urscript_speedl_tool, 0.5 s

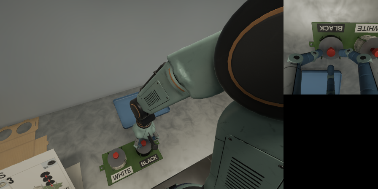R 10 575 269, 1 100 -1, -100 1 9, 45, tips 0 -30 146, 26 15 146, -26 15 146. Base. Camera 685, 0 71 70, 100 0 0

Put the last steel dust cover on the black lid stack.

speedl(in_tool([0.000, -0.002, -0.157, 0.00, 0.00, 0.00]), a=5)
rq_move(134)
set_thumb([0.000, -0.018, 0.000])
set_index([0.016, 0.010, 0.000])
set_middle([-0.017, 0.009, 0.000])
set_base([0.000, 0.000, 0.000])
